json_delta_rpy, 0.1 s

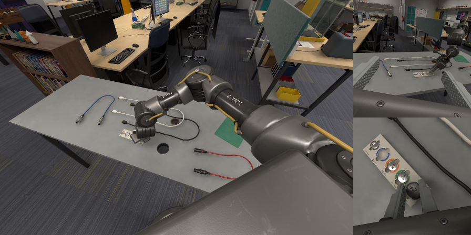R 566 -13 33, 49 14 -86, 28 -96 0, 24. L 480 460 321, 52 -85 -7, -85 -51 -13, 110. Base. Head -24 49. Camera 122 -32 647, 60 -27 -75, -41 -91 0

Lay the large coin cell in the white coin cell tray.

{"right": {"position": {"x": 0.0, "y": 0.3, "z": -1.6}, "grip": 0.19}}
